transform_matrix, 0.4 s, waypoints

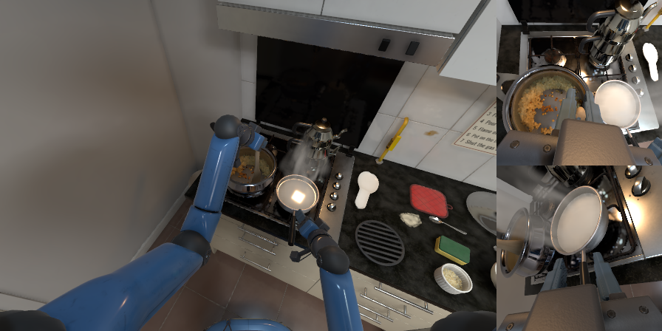R 463 -197 201, 82 8 -57, -32 -76 -56, 42. L 673 -45 365, 53 -44 -73, -64 -77 0, 14. Base. Head 0 50. Camera 108 0 911, 64 0 -77, 0 -100 0
right matrix: 0.478 -0.324 0.816 0.463 -0.645 -0.760 0.076 -0.197 0.596 -0.563 -0.572 0.201; gripper: 0.042
left matrix: 0.561 -0.637 0.528 0.673 -0.465 -0.771 -0.436 -0.045 0.685 -0.001 -0.729 0.365; gripper: 0.014
base: 0.000 0.000 0.000
head: 0.001 0.872

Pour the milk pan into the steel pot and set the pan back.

right matrix: 0.478 -0.323 0.817 0.463 -0.645 -0.760 0.077 -0.197 0.596 -0.564 -0.572 0.201
left matrix: 0.568 -0.639 0.519 0.714 -0.468 -0.769 -0.435 -0.075 0.677 0.004 -0.736 0.365; gripper: 0.000
head: 0.004 0.871
